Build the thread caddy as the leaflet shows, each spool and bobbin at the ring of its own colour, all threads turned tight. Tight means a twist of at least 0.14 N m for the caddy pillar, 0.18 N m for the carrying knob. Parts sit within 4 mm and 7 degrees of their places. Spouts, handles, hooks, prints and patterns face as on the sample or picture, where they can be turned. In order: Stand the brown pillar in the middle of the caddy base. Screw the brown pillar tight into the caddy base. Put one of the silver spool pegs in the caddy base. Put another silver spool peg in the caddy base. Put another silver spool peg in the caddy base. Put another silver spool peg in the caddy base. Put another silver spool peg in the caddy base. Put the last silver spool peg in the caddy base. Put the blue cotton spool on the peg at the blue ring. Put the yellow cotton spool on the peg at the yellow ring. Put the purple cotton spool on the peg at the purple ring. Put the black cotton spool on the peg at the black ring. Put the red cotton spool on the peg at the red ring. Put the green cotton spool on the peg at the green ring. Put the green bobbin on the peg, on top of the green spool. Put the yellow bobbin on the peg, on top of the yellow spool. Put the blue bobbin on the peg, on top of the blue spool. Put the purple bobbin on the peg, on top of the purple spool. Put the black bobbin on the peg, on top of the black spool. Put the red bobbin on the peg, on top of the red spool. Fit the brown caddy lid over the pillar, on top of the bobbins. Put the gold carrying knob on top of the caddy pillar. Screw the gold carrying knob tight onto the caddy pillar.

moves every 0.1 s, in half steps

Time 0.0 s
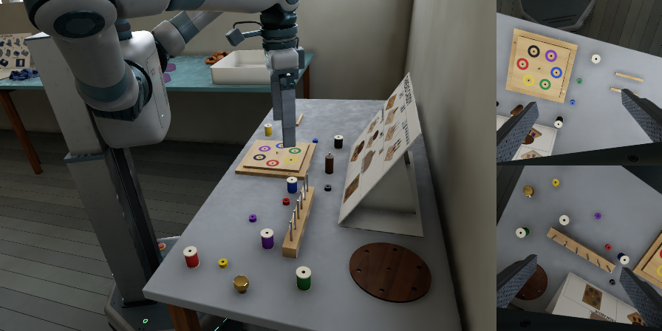C530 R510579419500600500493500600128e442501369 L517568543500600500493500600128e487515621

R497498501 L497498501
B499500495
B496501483
B491502466
B487502451
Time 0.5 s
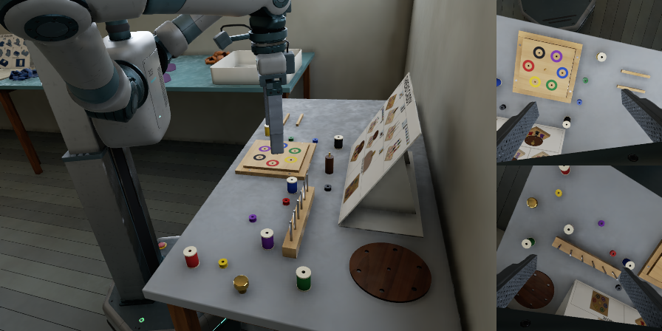C530 R502580412499600500499500600128e434501367 L517568536500600500499500600128e490515617

B484503439
B482503431
B482504428
B483504430
L501500504 B484504436
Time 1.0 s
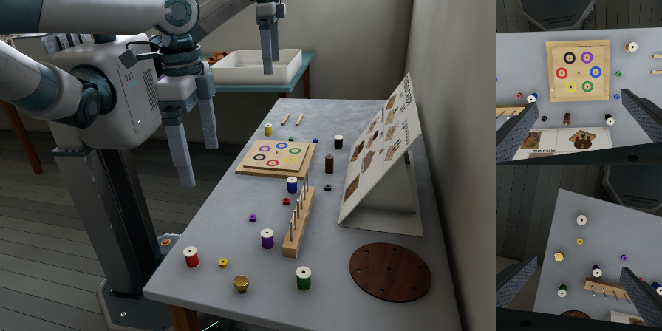C530 R465580389500600500524500597128e390501362 L510568505500600500524500597128e504515592

B486502447
B490501461
B495501478
hold
hold
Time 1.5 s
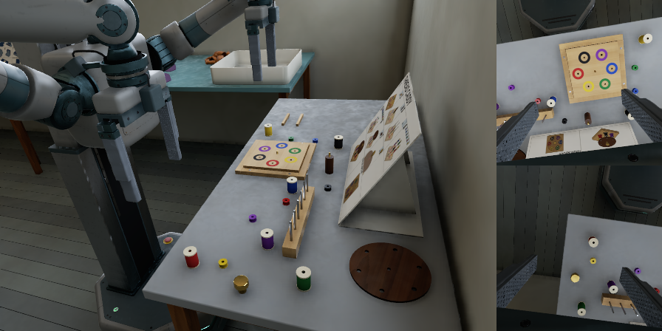C530 R450580383500600500533500594128e368501364 L505568494500600501533499594128e508515578

hold
hold
hold
hold
hold
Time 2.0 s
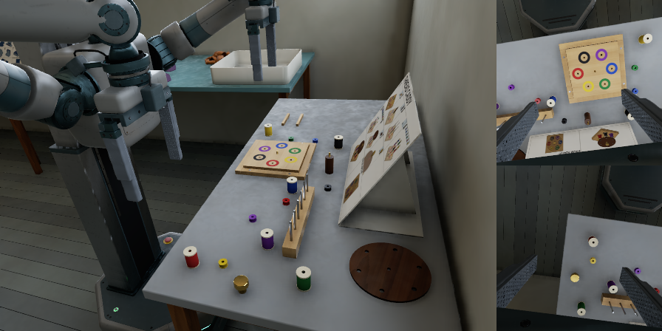C530 R450579383500600500533500594128e368501364 L505568495500600500533500594128e508515578

hold
L511512500500500500460
L523528496500500500460
L543552488500500500460
L562572482500500500462
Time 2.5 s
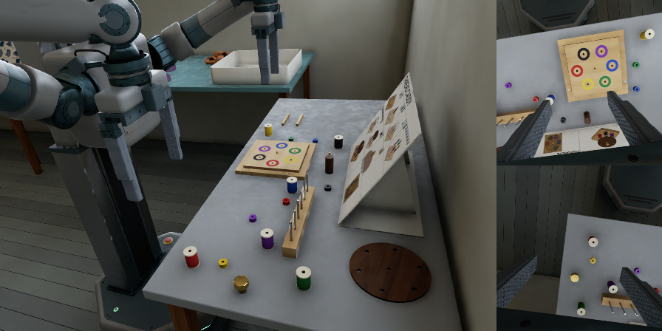C530 R450579383500600500533500594128e368501364 L508572494500600501533500594086e510518577

L576588479
L583596477498500499500e525562477
L585600478e524562475
L585600476e522564474
L585600476e520562467
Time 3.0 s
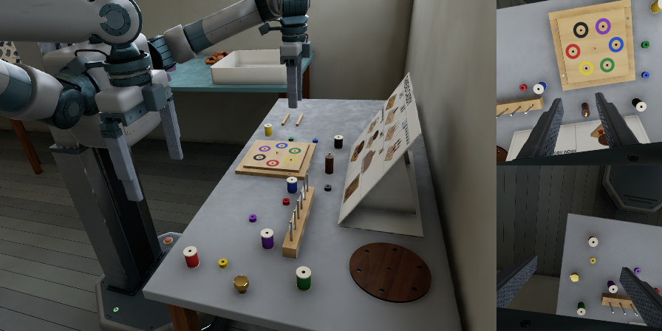C530 R450579383500600500533500594128e368501364 L526593488499600500533500594050e515530573

L585600476
L588600475
L585600476
L580598478
L568592482
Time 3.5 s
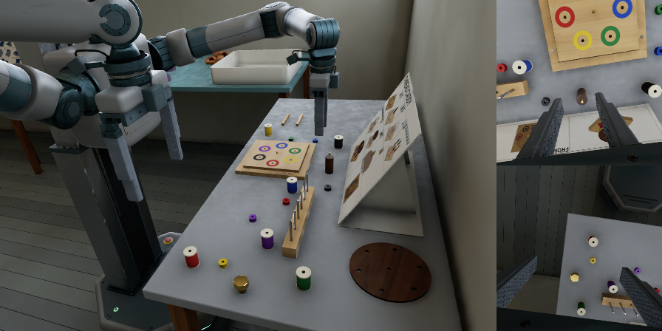C530 R450579383500600500533500594128e368501364 L543613483499600500533500594050e518543565

L547576487
L528558493
L511536498
hold
hold
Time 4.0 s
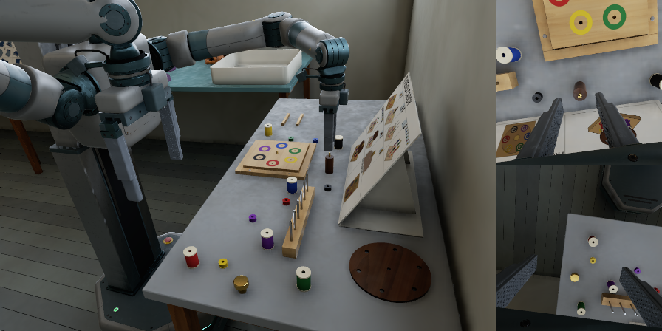C530 R450579383500600500533500594128e368501364 L548623481500600500533500594050e519550561

hold
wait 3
L497496503
L497494503
hold
hold
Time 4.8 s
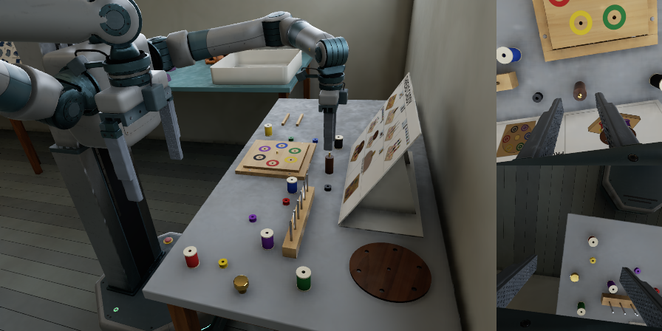C530 R450579383500600500533500594128e368501364 L548623481500600500533500594050e519550561

hold
hold
L499514504
L499532504
L499558504
L501574504
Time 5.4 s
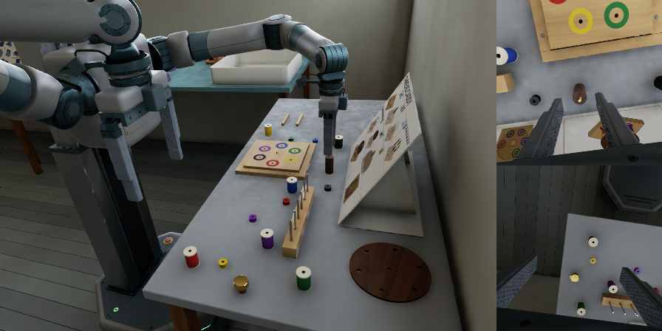C530 R450579383500600500533500594128e368501364 L548628481500600500533500594050e519552561

L499576504
L499568504
L499550502
L499536502
L497520501
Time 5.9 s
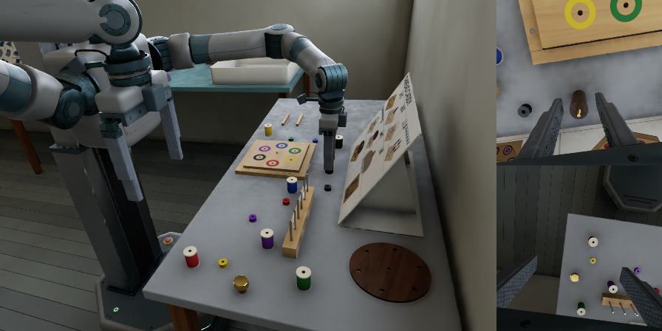C530 R450579383500600500533500594128e368501364 L548640481500600500533500594050e520559561

hold
L499502502
L499498504500500500460
L499498502500500500460
L499498502500500500462
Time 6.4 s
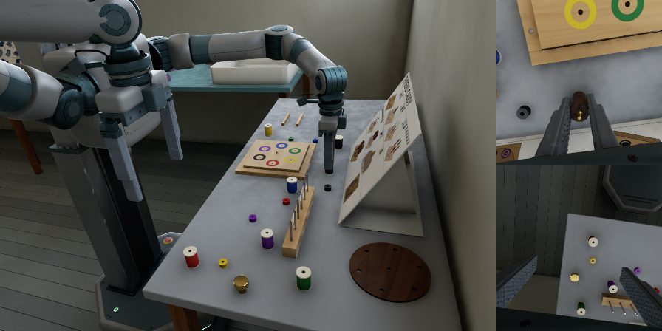C530 R450579383500600500533500594128e368501364 L548641481500600500533500594024e520560561

L499498502
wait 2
L499478504
L497458503500496500500e499472497
L491438507500476500500
L483436513500452500500
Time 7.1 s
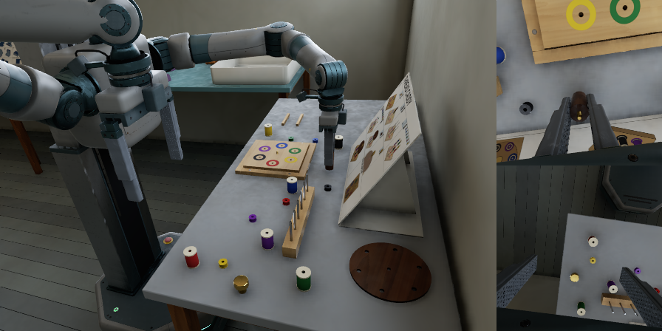C530 R450580383500600500533500594128e368501364 L548637482500600500530500595024e519557561

L476448519500424500500
L468466523500404500500
L465482526499392502500
L463490527499386502500
L463492527499384502500
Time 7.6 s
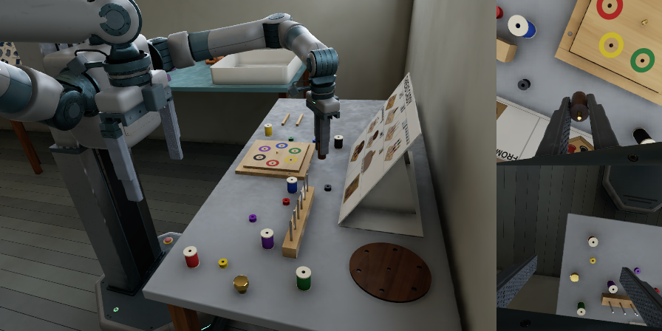C530 R450579383500600500533500594128e368501364 L542630485500600500468500595024e519552567

L463492527500382500500
L463492527500382500500e497480525
L463492527500382500500
L463492527499382502500
L463492527499382502500
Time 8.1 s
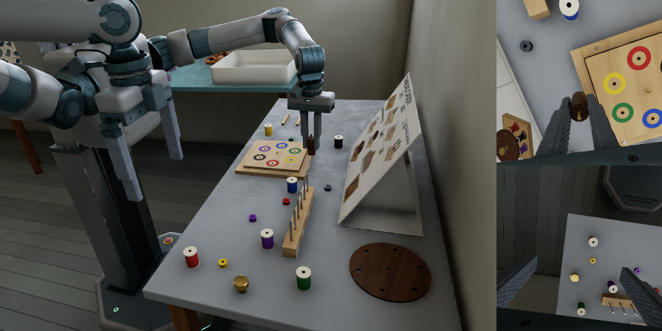C530 R450579383500600500533500594128e368501364 L535628490500600500409500541024e518548573

L463494527499382502500
L463492527500382500500
L463494527500382500500e494480521
L463492527500382500500
L463492527499382502500
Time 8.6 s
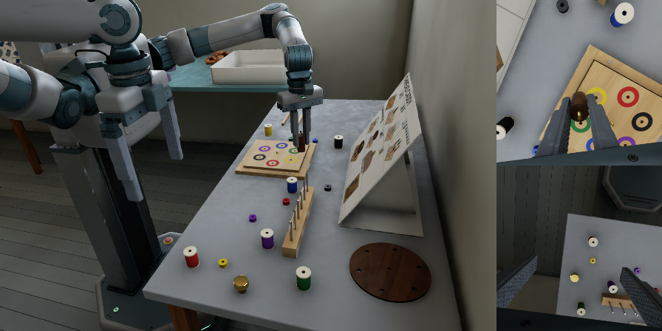C530 R450580383500600500533500594128e368501364 L529627495501600500405500469024e517544579

L462492529499382502500
L463492527499382502500
L463492527501382503500
L463494527501382503500e493480519
L463494527502382501500
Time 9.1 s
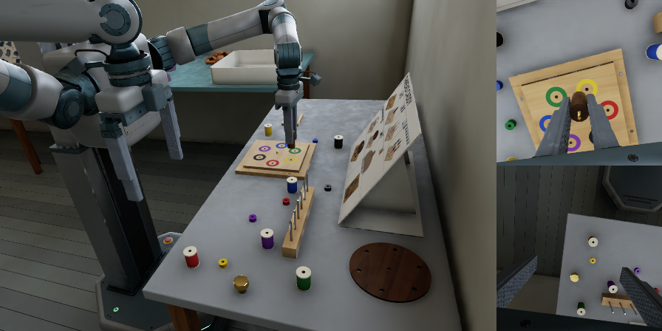C530 R450579383500600500533500594128e368501364 L521626501500600500465500406024e516541584

L463492527502382501500
L463492527500382500500
L463494527500384500500
L463496525500388500500e491482518
L468502523500400500500
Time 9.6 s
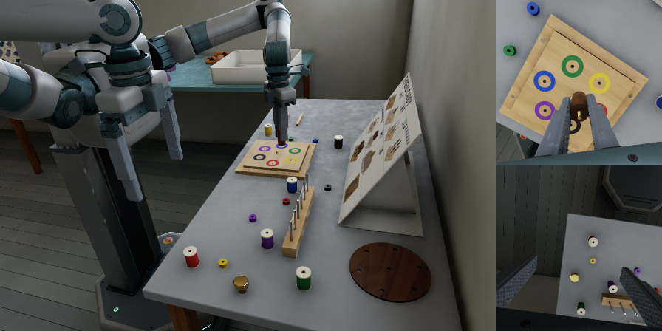C530 R450579383500600500533500594128e368501364 L514625506500600500544500410024e514537589

L472510519500416500500
L480524514499440502500
L488532510499464502500
L494528506
L497516503500494500500
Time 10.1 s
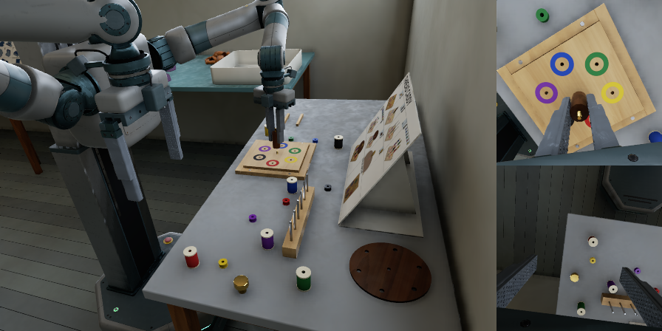C530 R450579383500600500533500594128e368501364 L510629508500600500576500435024e514538590

hold
L497500501
hold
hold
L499506502
L501512503
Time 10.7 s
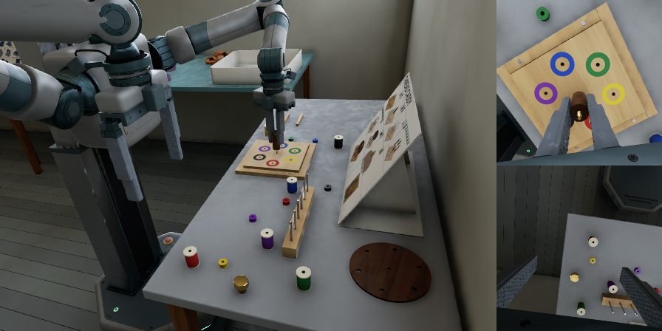C530 R450579383500600500533500594128e368501364 L510631508500600500577500436024e514539590

L501516503
L501518503
L499518502
L499518502
hold
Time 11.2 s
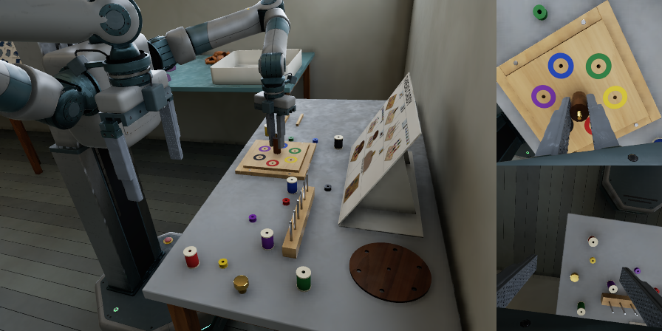C530 R450579383500600500533500594128e368501364 L510634508500600500577500436024e515541590

hold
hold
L499504502500542500500e501502496
L499504502500584500500
L499504502500620500500
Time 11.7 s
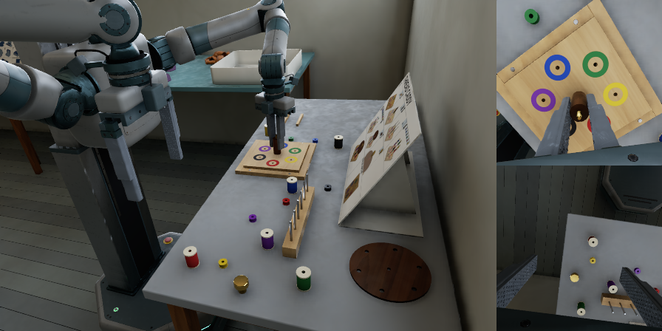C530 R450579383500600500533500594128e368501364 L510635508500600500565500424024e515541589

L497504501500632500500e503510499
L497504501500636500500
L497504503498638499500e501506498
L497504503498638499500
L499504504500638500500
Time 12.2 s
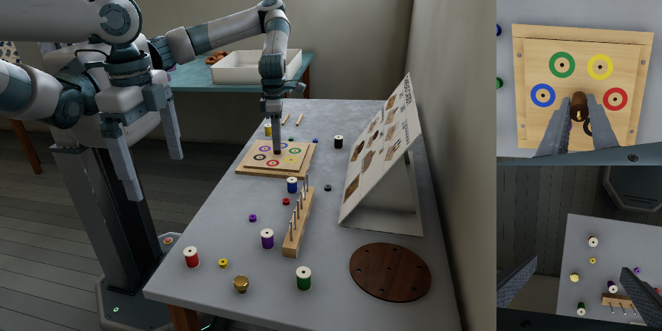C530 R450579383500600500533500594128e368501364 L510635508500600500478500402024e515542589

L499504504500638500500
L499504504498638499500e500506500
L499504504498638499500
L499504504498638499500
L499504504498638499500
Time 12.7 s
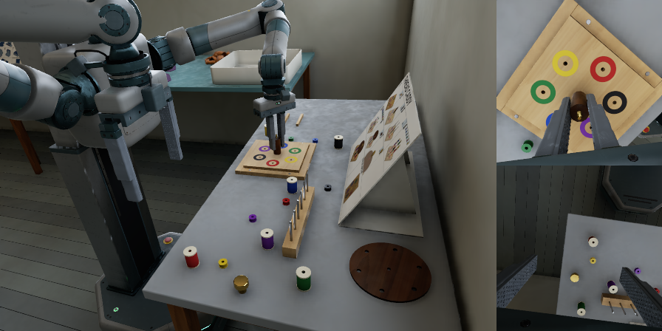C530 R450580383500600500533500594128e368501364 L510635508500600500408500461024e515543590

L499504504498638499500e501510503
L499504504498638499500
L499504504498640499500
L499504504500640500500
L499504504500638500500e501508503
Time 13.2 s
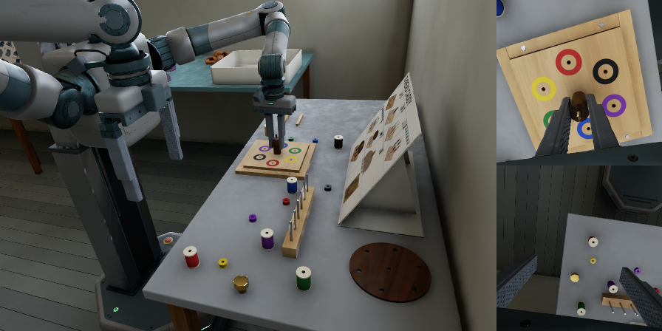C530 R450579383500600500533500594128e368500364 L510635508500600500415500553024e515545590

L499504504500638500500
L501504504500638500500
L501504504500638500500e501506498
L501504503500638500500
L501504503500638500500
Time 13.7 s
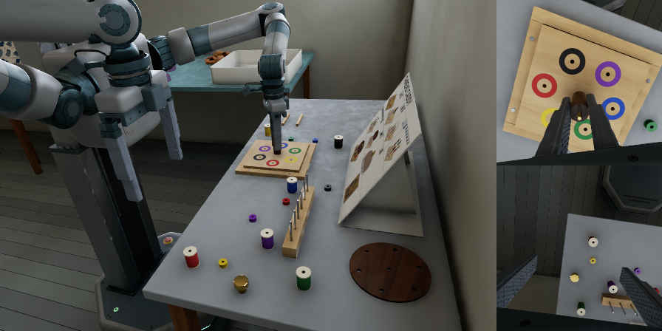C530 R450579383500600500533500594128e368501364 L510635508500600500494500600024e515545590

L501504503500638500500e501506503
L501504503500638500500
L499504502500638500500
L499504502500638500500e501506503
L499504502500632500500
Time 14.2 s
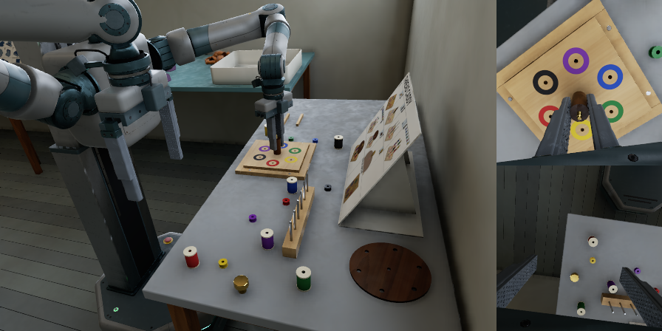C530 R450579383500600500533500594128e368501364 L510635508500600500577500563024e516546590

L499504502500596500500
L499504502500556500500
hold
hold
hold
